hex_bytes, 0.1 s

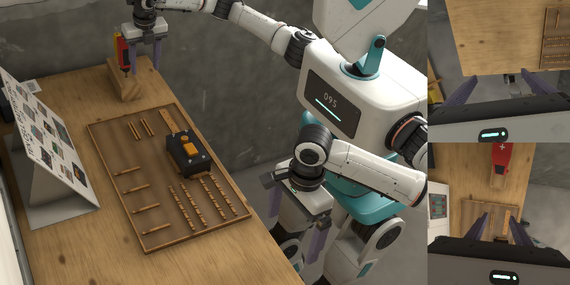R -175 949 1392, -5 99 10, 90 0 43, 62. L 208 892 703, 0 100 0, -50 0 86, 128. Base. Camera 1154, 3 67 74, 100 -5 0

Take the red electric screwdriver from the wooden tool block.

94A7E0797807822819839800800800800800800000800800800
